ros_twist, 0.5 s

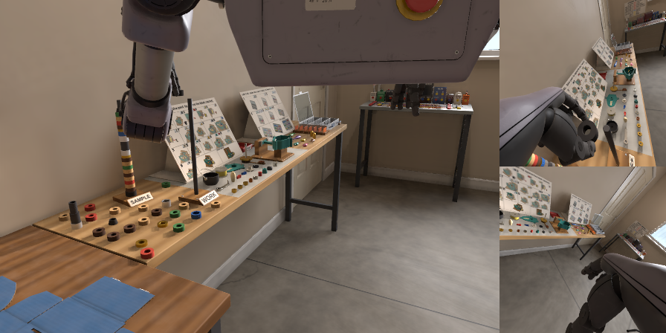R 465 -290 305, 0 0 -100, 100 0 0, 96, tips 15 -12 123, 26 105 124, 5 106 125, -16 106 122, -40 102 103. L 610 344 349, 3 -26 -96, -98 -19 3, 19, tips 15 -22 124, 22 -67 126, 5 -44 68, -12 -41 60, -27 -39 55. Base. Camera -470 116 445, 95 1 -30, 0 -100 -2

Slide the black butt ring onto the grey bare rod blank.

right_twist: {linear: {x: 0.000, y: 0.000, z: 0.000}, angular: {x: 0.00, y: 0.00, z: 0.00}}
right_gripper: {position: 0.096}
right_thumb: {thumb_x: 0.000, thumb_y: 0.000, thumb_z: 0.000}
right_index: {index_x: 0.000, index_y: 0.000, index_z: 0.000}
right_middle: {middle_x: 0.000, middle_y: 0.000, middle_z: 0.000}
right_ring: {ring_x: 0.000, ring_y: 0.000, ring_z: 0.000}
right_little: {little_x: 0.000, little_y: 0.000, little_z: 0.000}
left_twist: {linear: {x: 0.006, y: -0.012, z: 0.001}, angular: {x: 0.00, y: 0.00, z: 0.00}}
left_gripper: {position: 0.004}
left_thumb: {thumb_x: -0.002, thumb_y: 0.000, thumb_z: 0.002}
left_index: {index_x: 0.000, index_y: 0.000, index_z: 0.000}
left_middle: {middle_x: 0.000, middle_y: 0.000, middle_z: 0.000}
left_ring: {ring_x: 0.000, ring_y: 0.000, ring_z: 0.000}
left_little: {little_x: 0.000, little_y: 0.000, little_z: 0.000}
cmd_vel: {linear: {x: 0.000, y: 0.000}, angular: {z: 0.000}}
